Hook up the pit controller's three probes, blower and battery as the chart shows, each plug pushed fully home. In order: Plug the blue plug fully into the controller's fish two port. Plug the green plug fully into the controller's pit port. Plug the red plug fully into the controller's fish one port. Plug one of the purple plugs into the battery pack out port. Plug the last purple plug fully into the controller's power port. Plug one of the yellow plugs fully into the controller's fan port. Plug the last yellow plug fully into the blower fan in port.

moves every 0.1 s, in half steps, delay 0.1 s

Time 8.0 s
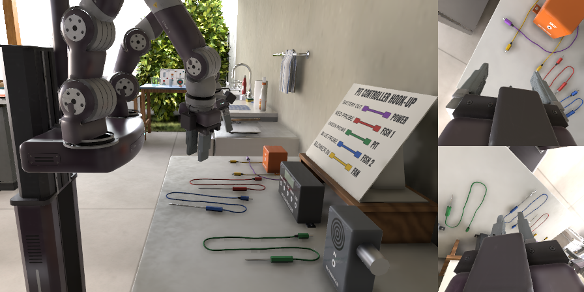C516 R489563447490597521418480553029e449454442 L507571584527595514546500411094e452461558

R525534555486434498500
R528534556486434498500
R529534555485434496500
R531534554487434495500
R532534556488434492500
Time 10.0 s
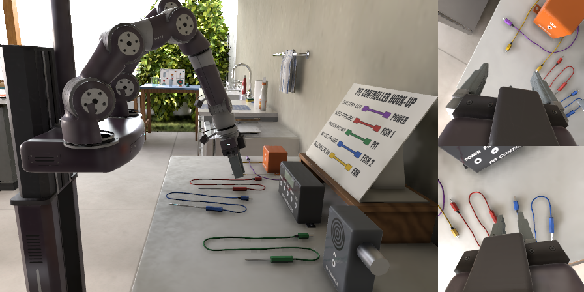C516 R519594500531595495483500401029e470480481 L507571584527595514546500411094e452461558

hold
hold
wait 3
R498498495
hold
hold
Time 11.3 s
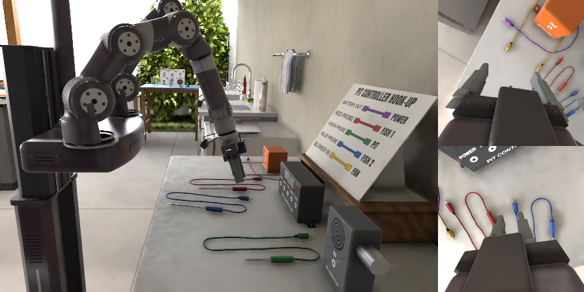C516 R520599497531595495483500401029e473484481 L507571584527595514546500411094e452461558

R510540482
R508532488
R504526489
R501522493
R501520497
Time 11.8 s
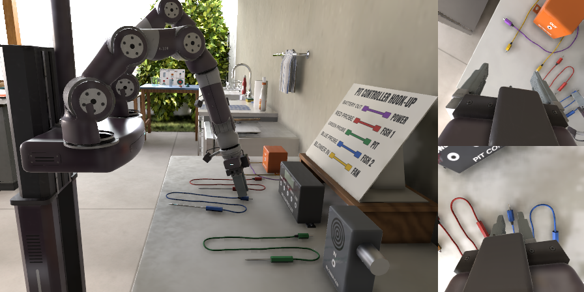C516 R522609494530595495483500402029e476492480 L507571584527595514546500411094e452461558

R501516497
R501510497
R499502498
hold
R497498499499500498470
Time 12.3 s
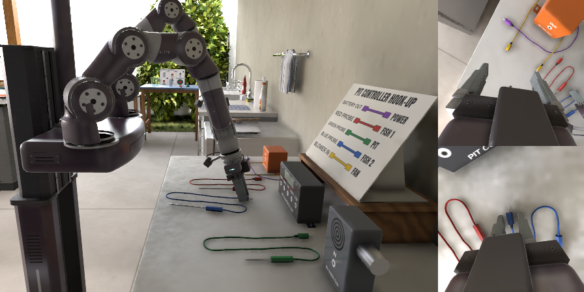C516 R523611494531595495483500402029e477495480 L507571584527595514546500411094e452461558

hold
R499498498
hold
hold
hold
hold
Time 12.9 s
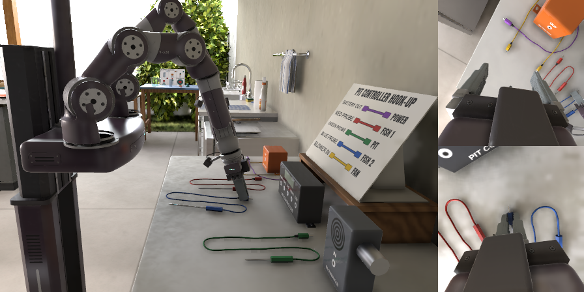C516 R523611494531595494483500402013e476495481 L507571584527595514546500411094e452461558

hold
R497480499
R501458497500498500500
R511440495500492500500
R524434491500486500500
R537446490500482500500
R543462489500478500500
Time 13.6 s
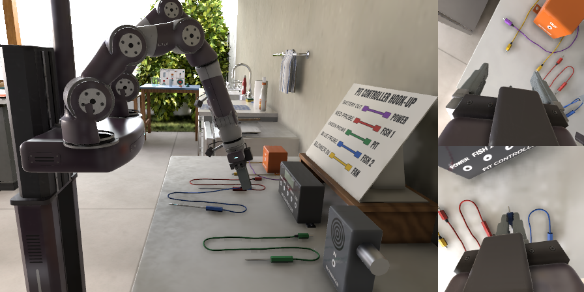C516 R527598493532595497490500400013e476484477 L507571584527595514546500411094e452461558

R542476490499478498500
R535482490499482498500
R525486493501486497500
R515490495502490499500
R507494497
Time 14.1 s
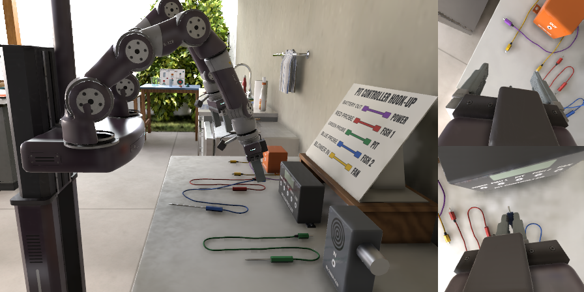C516 R536593492532595502507500400013e480482473 L507571584527595514546500411094e452461558

hold
R499498498499500498500
hold
hold
R497498499
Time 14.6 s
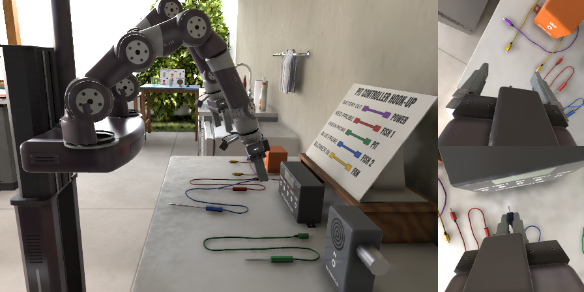C516 R537593491533595502508500400013e480482473 L507571584527595514546500411094e452461558

hold
hold
R504504485
R513512470
R517516461
R520518458
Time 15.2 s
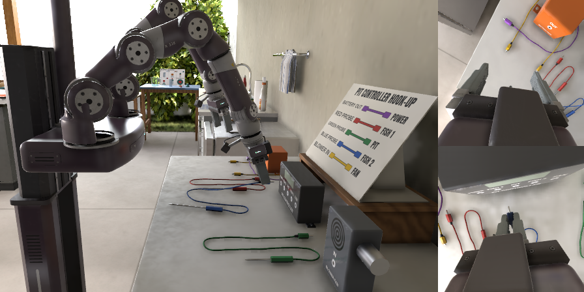C516 R539596487532595503508500400013e483484470 L507571584527595514546500411094e452461558

R522516457500500500500
R521518455
R520516458500502500500
R518514463
R514510472
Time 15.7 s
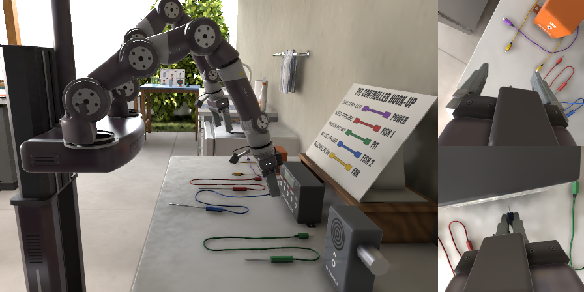C516 R545601476532595502507500400013e488489464 L507571584527595514546500411094e452461558

R513506481
R513502490
R512498497500500500500
R511498499
R511498499
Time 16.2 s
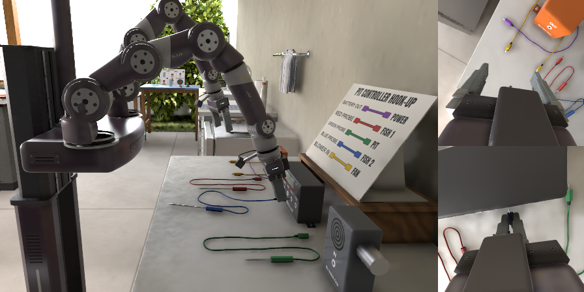C516 R549602473531595502507500400013e490491463 L507571584527595514546500411094e452461558

R513498499
R513498499
R511498499
R506498499
hold
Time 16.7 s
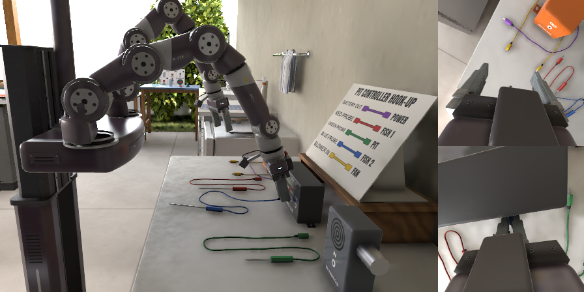C516 R551602474531595502507500400013e491493462 L507571584527595514546500411094e452461558

hold
R509498500
R515498500
R522498499
R524498500
R522498499
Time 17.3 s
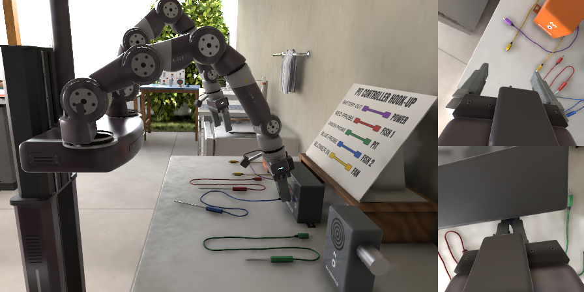C516 R553602474530595502507500400013e492494462 L506571584527595514546500411094e452461558

hold
R511496499
R506496499
R501496497
R497496497
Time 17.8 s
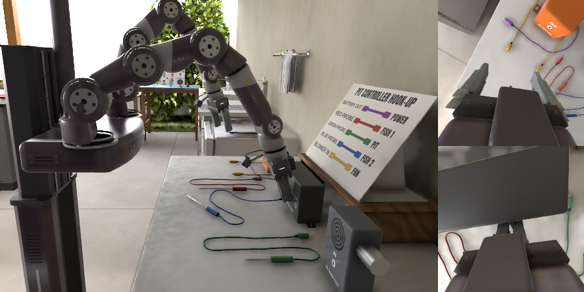C516 R553602474530595502507500400013e491494462 L507571584527595514546500411094e452461558

hold
R497496497499500498517
hold
hold
hold
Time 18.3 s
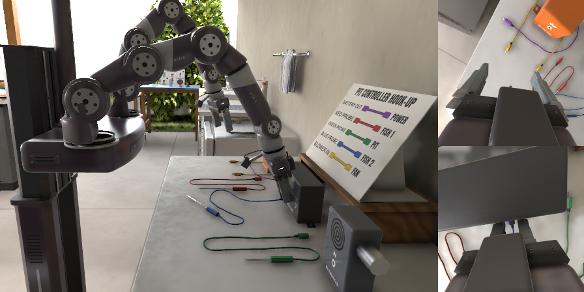C516 R552602473531595502507500400030e491493462 L507571584527595514546500411094e452461558

hold
hold
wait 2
R496498502
hold
hold
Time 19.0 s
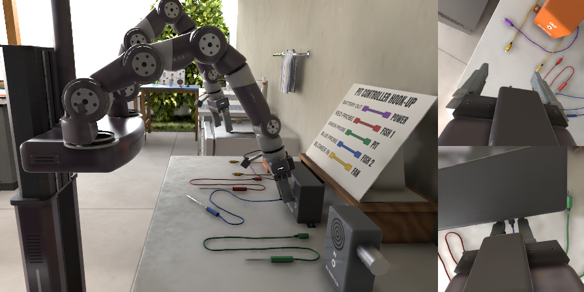C516 R552602474532595502507500400030e491493463 L507571584527595514546500411094e452461558

hold
R486482498
R473464495
R459450488500500504500
R451444474500500509500
R454462444499500518500
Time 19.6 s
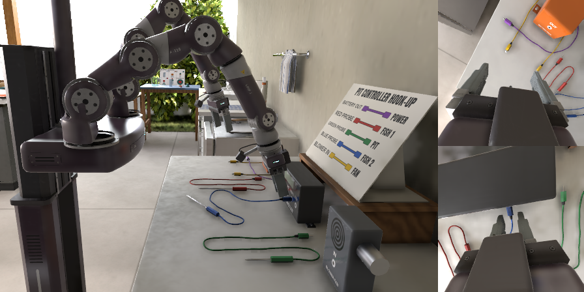C516 R546594472530595502507500400030e485482461 L507571584527595514546500411094e452461558

R468488416499500527500
R493510404499500522500
R518524404500500509500
R533528419500500491500
R540524433500500480500
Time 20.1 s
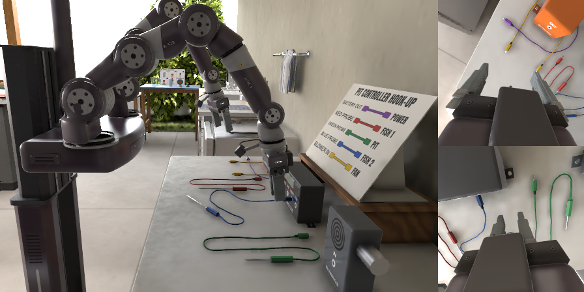C516 R544594450517599502507501400030e489485447 L507571584527595514546500411094e452461558

R538518448499502478500
R533514456500502480500
R527510468500500485500
R516508477500500491500
R508504488
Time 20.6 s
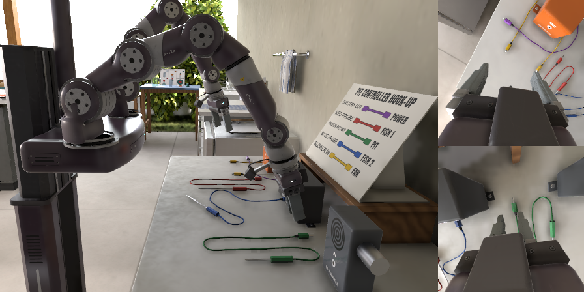C516 R554599439532595503507500400030e491490441 L507571584527595514546500411094e452461558

hold
R497498499499500498500
hold
hold
hold
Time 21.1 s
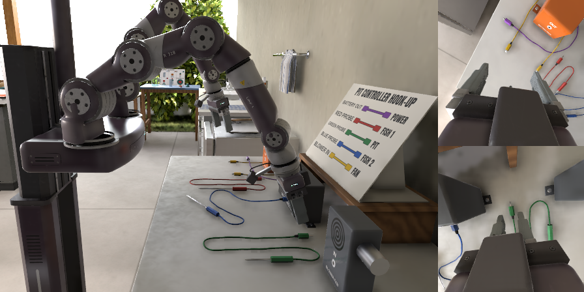C516 R554599438534594502507500400030e491490440 L507571584527595514546500411094e452461558

R502514499
R504528500
R504534498
R504530498
R502528499
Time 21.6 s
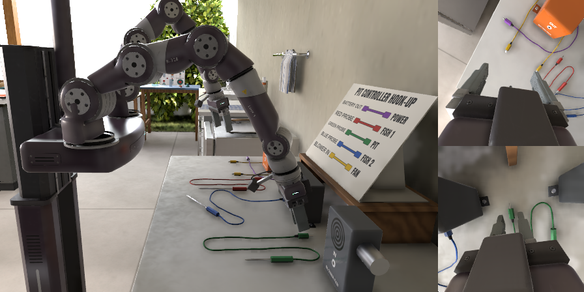C516 R555606438533594502507500400030e494496440 L507571584527595514546500411094e452461558

R503522501
R503518501
R500516500
R499510498
hold
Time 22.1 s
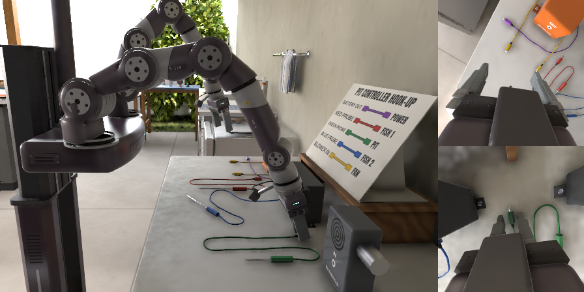C516 R556611438533594502507500400030e495501440 L507571584527595514546500411094e452461558

hold
hold
R498498501500500500470
hold
hold
hold
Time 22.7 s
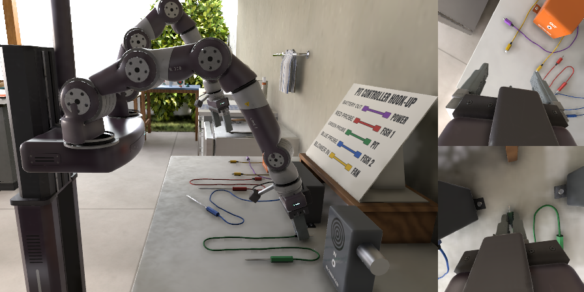C516 R556611438533594502507500400013e495501440 L507571584527595514546500411094e452461558

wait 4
R491480500
R483462501
R469446510500500504500
R456442524501500511500
R446452549500500520500
R442468570499500527500
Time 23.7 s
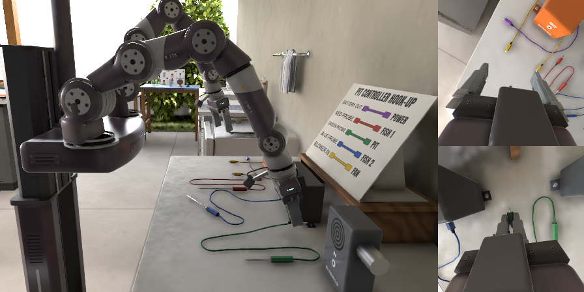C516 R549600442529596502507500400013e490488444 L507571584527595514546500411094e452461558

R454478583498500521500
R470484588
R487486583502500495500
R500488572501500484500
R507488558501500482500
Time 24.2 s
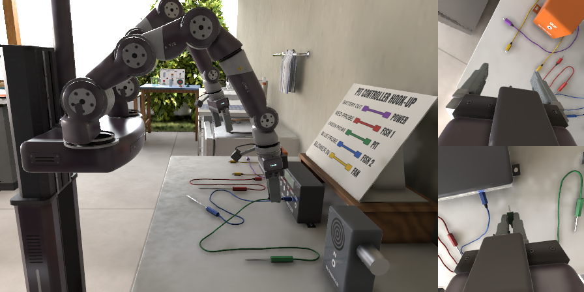C516 R541595463522597501507500400013e486483457 L507571584527595514546500411094e452461558

R507490545501500484500
R508492532502500486500
R506494522502500490500
R501498513
hold
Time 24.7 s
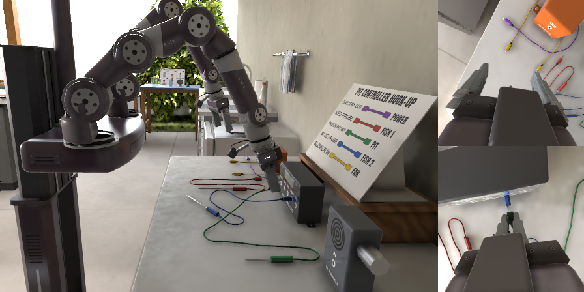C516 R543594473534594502507500400013e484483462 L507571584527595514546500411094e452461558

R497498499
hold
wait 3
R501506511
R504516523
R505522531
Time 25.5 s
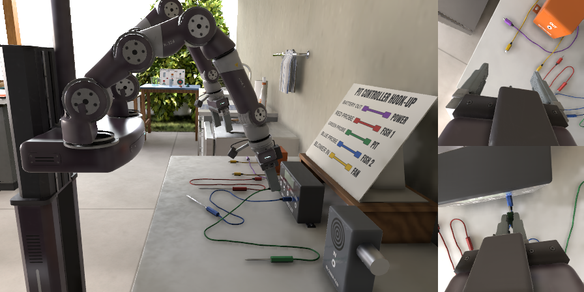C516 R544595475534594502507500400013e485484464 L507571584527595514546500411094e452461558

R504524533
R505522531
R504518527501500497500
R504512518
R507506510
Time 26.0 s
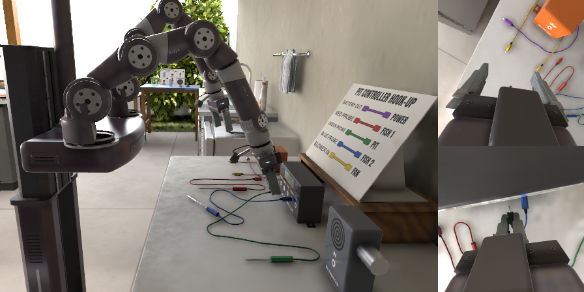C516 R545601483534594502507500400013e487491469 L507571584527595514546500411094e452461558

R509502505
R510500502
R511498499
R511496499
R510498498
